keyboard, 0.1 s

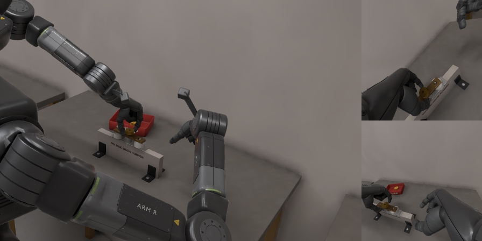R 53 597 1012, -57 74 36, 54 0 84, 21, tips 15 22 125, 15 72 126, 6 44 74, -10 40 66, -21 39 60. L -100 660 1138, 0 100 -1, -74 -1 -67, 20, tips 15 -22 124, 15 -70 125, 7 -44 72, -10 -40 65, -21 -39 59. Base. Camera 787, 5 47 88, 100 -10 0

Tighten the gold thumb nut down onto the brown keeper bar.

L> w1 q12 z4 thumb 2 -5 0
